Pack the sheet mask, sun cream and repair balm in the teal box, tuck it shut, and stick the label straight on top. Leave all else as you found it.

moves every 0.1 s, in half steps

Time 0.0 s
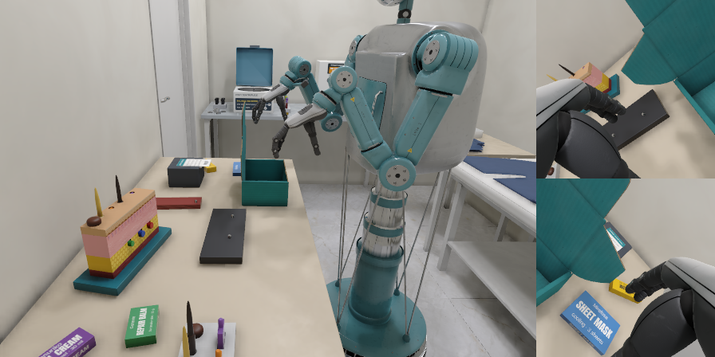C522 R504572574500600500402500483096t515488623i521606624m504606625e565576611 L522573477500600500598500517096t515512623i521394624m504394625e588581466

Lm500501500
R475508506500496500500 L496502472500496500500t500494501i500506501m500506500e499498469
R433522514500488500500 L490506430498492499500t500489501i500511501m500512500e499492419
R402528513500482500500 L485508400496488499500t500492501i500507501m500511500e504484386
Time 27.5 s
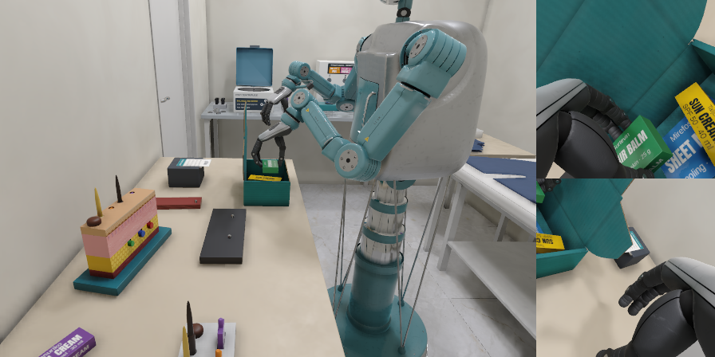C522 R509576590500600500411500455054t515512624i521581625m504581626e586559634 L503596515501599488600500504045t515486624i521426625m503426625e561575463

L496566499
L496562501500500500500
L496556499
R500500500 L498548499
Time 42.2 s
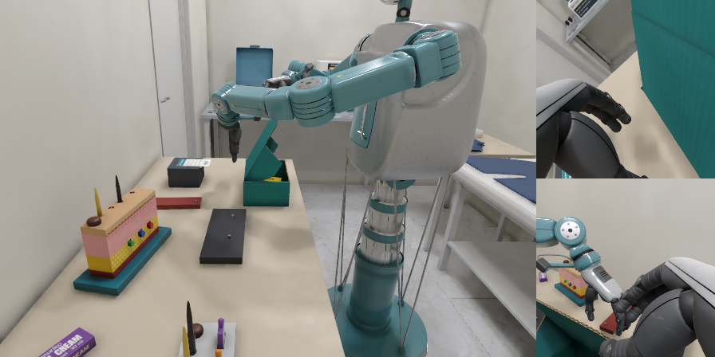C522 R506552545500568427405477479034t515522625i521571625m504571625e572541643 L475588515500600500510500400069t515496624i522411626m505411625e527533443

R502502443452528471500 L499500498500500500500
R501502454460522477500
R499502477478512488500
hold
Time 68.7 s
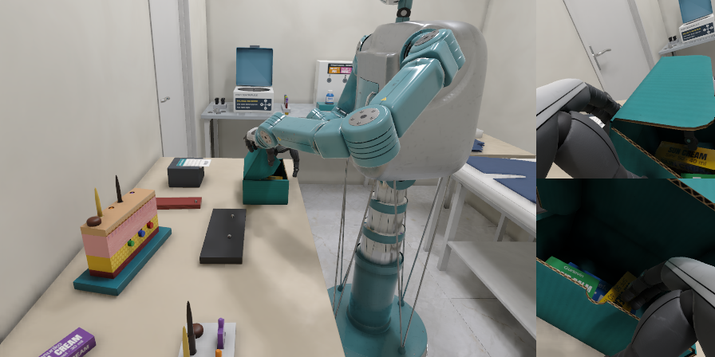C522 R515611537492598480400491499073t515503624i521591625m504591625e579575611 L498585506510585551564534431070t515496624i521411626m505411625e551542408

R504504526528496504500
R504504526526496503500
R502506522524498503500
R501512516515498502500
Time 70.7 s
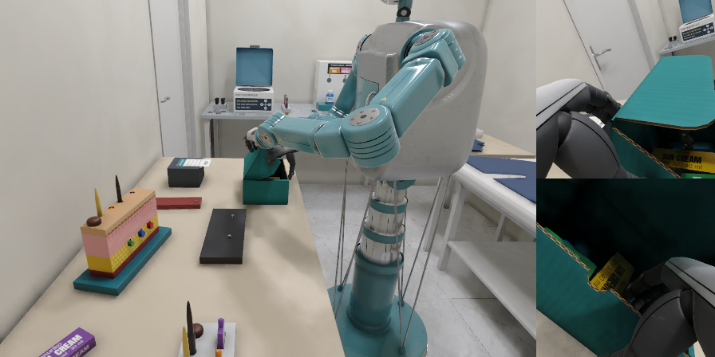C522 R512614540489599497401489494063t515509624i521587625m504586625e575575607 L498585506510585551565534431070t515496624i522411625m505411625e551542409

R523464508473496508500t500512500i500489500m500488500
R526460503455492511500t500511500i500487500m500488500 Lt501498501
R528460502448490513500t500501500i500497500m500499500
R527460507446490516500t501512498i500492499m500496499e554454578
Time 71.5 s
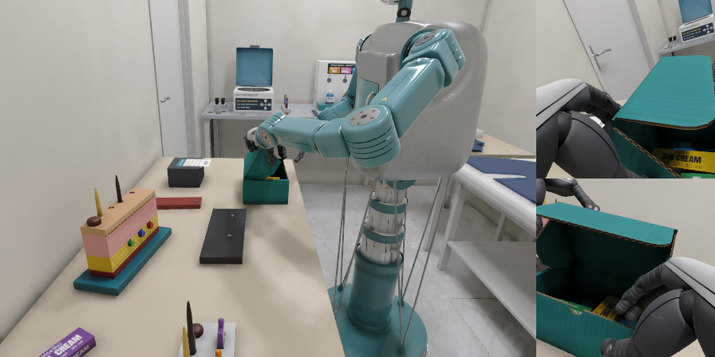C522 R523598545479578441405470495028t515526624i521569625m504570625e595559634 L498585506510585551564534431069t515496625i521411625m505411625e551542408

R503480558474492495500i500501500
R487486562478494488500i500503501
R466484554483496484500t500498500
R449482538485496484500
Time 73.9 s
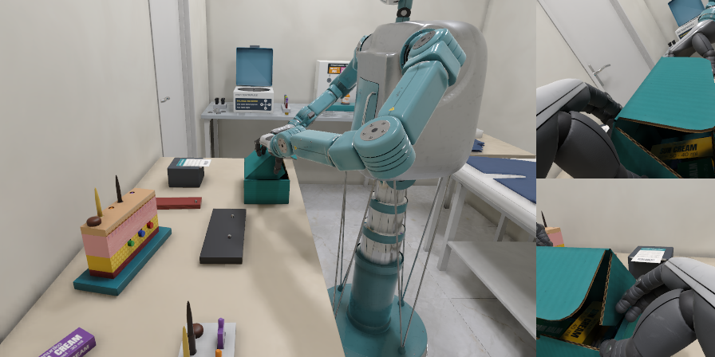C522 R511598554495566425401486494034t515522625i521571626m504571625e582546643 L503590507491586550554546430070t515495624i521410626m505411625e558547407

R515470516499498511500 Le487486500
R516464520500498515500 L500500500496504499500
R520462517499498517500 L498500501496504499500i500503500
R529460506495498525500 L496498501493506498500
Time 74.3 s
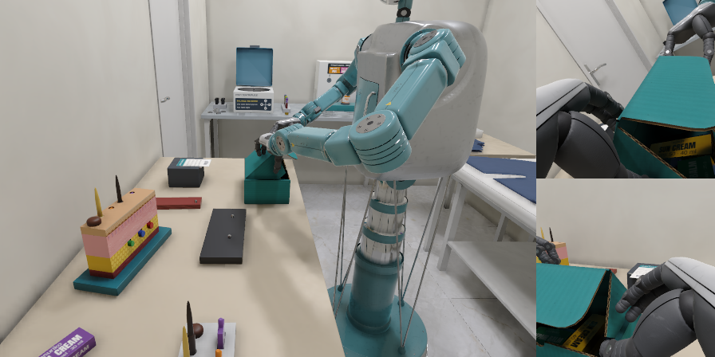C522 R515590558488565425404474493034t515522625i521571626m504571625e590543645 L503590507493588548553544427069t516495624i521410626m505411625e555544406

R541460496493498533500 L498498499491508497500t500499500
R548460492492498538500 L498496499489510497500
R548460488493498540500 L495496497487510498500t499501500
R539478461494500537500 L495496497487512498500
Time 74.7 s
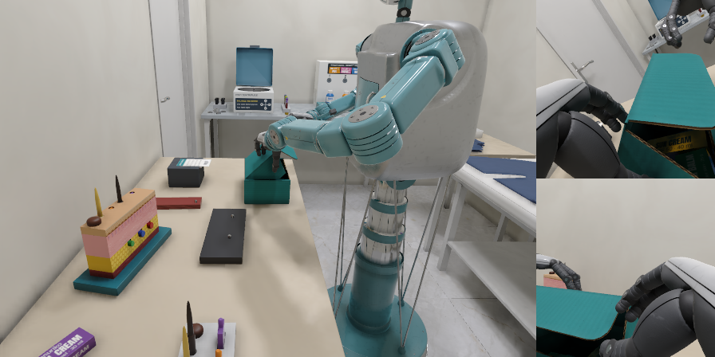C522 R524581556473556421414449493034t515522625i521571626m504571625e610550639 L502589507498591540548536420069t516495624i521410626m505411625e551541407

R524498426496500530500 L496494499487512498500
R515510402497500524500 L496494499484512496500i500503500
R513512398498498521500 L494494500484514496500
R511510409499498517500 L494494500484514496500
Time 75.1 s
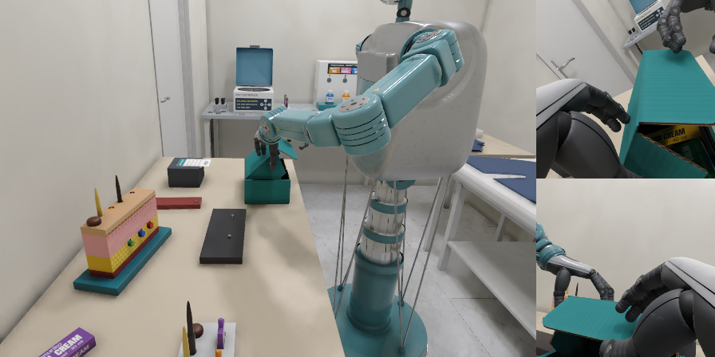C522 R527583536463548421425434495034t515522625i521571626m504571625e618565621 L501588506503595531541527413069t515495624i521411625m505411625e546537410

R504510424500500513500 L496494499484514496500
R501510433500500508500 L494494500484514496500
R500510437500498506500 L494496502484514496500i500502500
R499514454e501520454 L494496502484512496500
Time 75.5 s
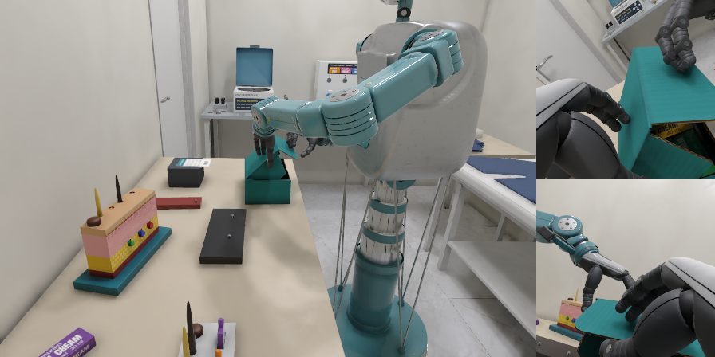C522 R527585522460546420430429495034t515522625i521571626m504571625e618573608 L500587506509598519532515407069t515495624i521411625m505411625e541534414

R496516478501500502500e504512465 L496496501484512496500
R493518492501502502500e503508476 L496496501485514498500
R492520494501502502500 L497496503485514498500
R493520496503502503500 L497496503484512496500
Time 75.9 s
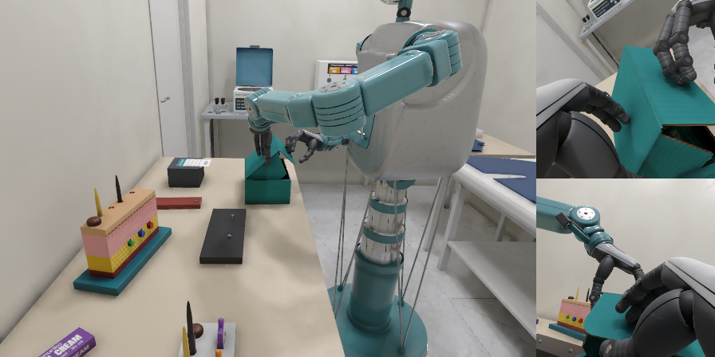C522 R526588520459545421430428495034t515522625i521571626m504571625e619575601 L500586506511599509524506403069t515495624i521411625m505411625e537531418

R493518498504502505500m500501500 L496496501487510498500
R494518500504504505500 L496498501489510497500
R493516498503504503500 L499498502489510497500
R493516498503504503500 L499498502491508498500
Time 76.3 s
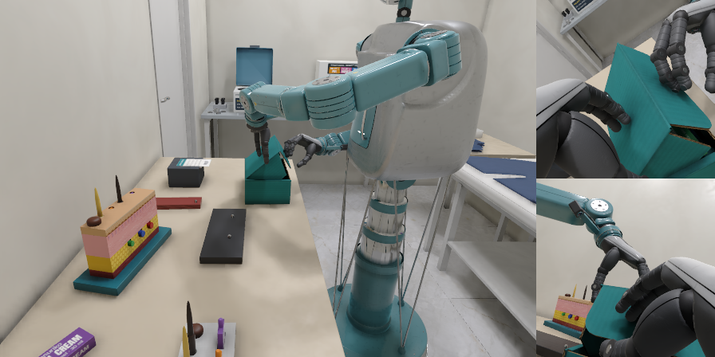C522 R524592520455546423433426495034t515522624i521571626m504572625e620576596 L499585506514599498516496401069t515495624i521412625m505411625e533529423

R493516498502504506500 L501500502494506500500i500501500
R493516498502504508500 L501502502496504499500
R491516498502504508500 L502502499496504499500i501500500
R491514498504504507500 L502504499
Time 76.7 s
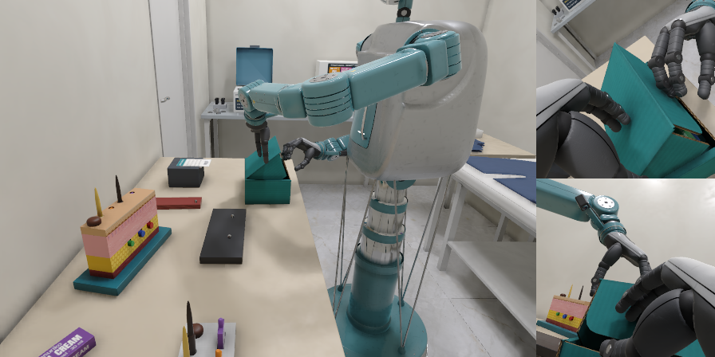C522 R523595520450544425437422496034t515522624i521571626m505572625e621577590 L499585506514599494514492401069t515495624i521411625m505411625e532528425

R491514498504504505500m499499501 L502504501i501500500
R491512498502504506500 L502504501
R491512498502504508500 L502504501
R494508500 Li501499501
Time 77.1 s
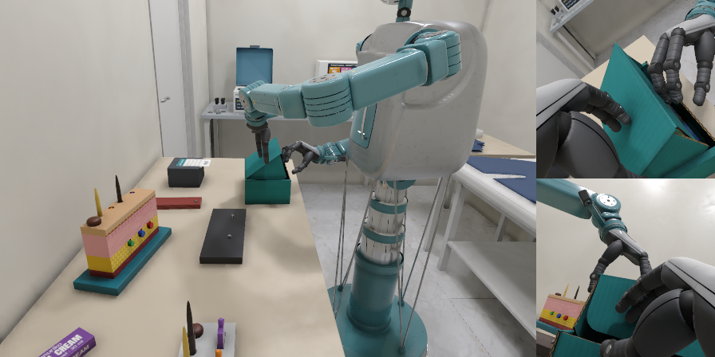C522 R521597519446543428441419496033t515522624i521571626m504570626e621577585 L500586506514599494514492401069t515495624i521412625m505411625e532529425

Rm499501500 L502502499
hold
Rm500502500
R498502501 Li500498500
R498504501m500503500 L502504501
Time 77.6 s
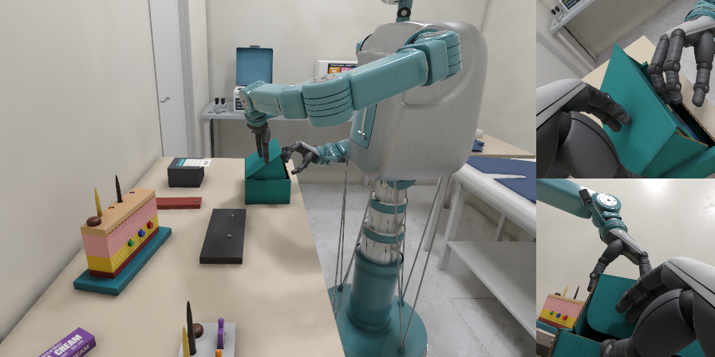C522 R521598519446543428442419496033t515522624i521571626m504570625e621577585 L500586506514599495514493401069t515495624i521412626m505411625e532529425

R501508502500498500500 L504506501i501498499
R504510501499498498500 L506510500
R506512500501498496500 L509512502
R509512502500498494500 L509512502i501498500
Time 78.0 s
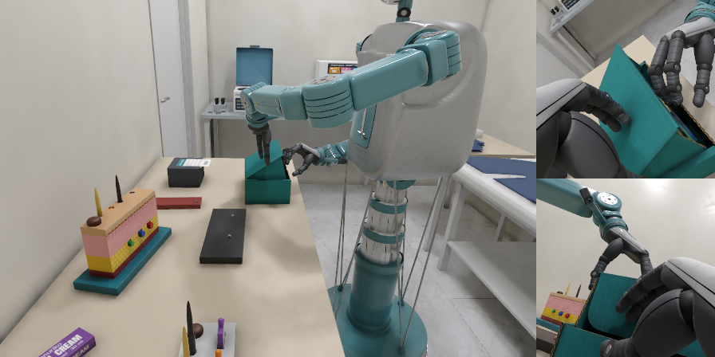C522 R522599520446543427441419495034t515522624i521571626m504571625e621577585 L501587506514599495514493401069t515495624i521411625m505411625e532529425

R511514501500500494500 L509512502
R511514501500500494500 L509512502i501497500
R509512502500500494500 L508510500
R513508500500500494500 L506510500
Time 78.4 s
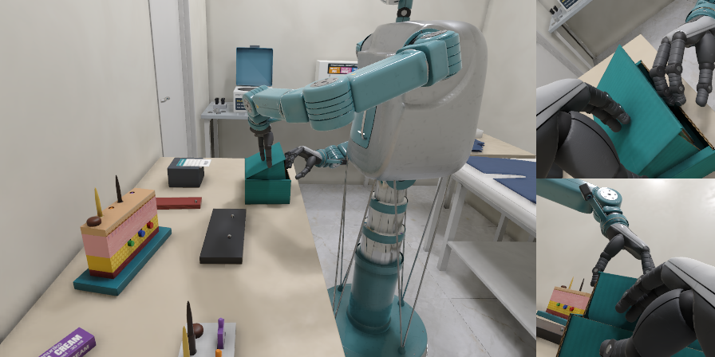C522 R524602520449546427438422495034t515522624i521571626m504571625e623577586 L502589506514599495514493401069t515495624i521410625m505411625e533530424

R517504501500500492500 L506510500
R520504503500500492500 L507510502
R517508501502500491500 L507510502
R511518501501500489500m500499500 L504512501i501499500
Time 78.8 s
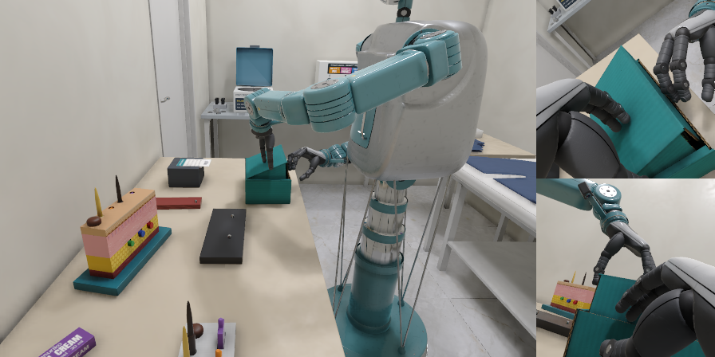C522 R528604520451549428433426494035t515522624i521571626m504572625e626575587 L503591506514599495513493401070t515495624i521410625m505411625e533531424

R502524499501500489500 L506514500
R498524501 L506518500
R498518501 L508520500
R496512501 L506520500i501500500
